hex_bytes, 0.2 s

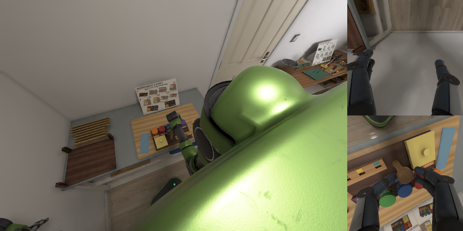R -15 893 439, -34 94 -5, -93 -35 -12, 38, tips 0 -28 145, 12 27 147, -12 28 147. L -639 787 -178, -14 99 2, 25 6 -97, 126, tips 0 75 145, 12 -74 147, -12 -74 147. Base. Head -45 55. Camera 1030, 0 82 57, 100 0 0

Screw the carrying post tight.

7EA7FD8047F59C9329B25800800800800800800800800800800800800800800800000800800800800800800800800800800800800800800
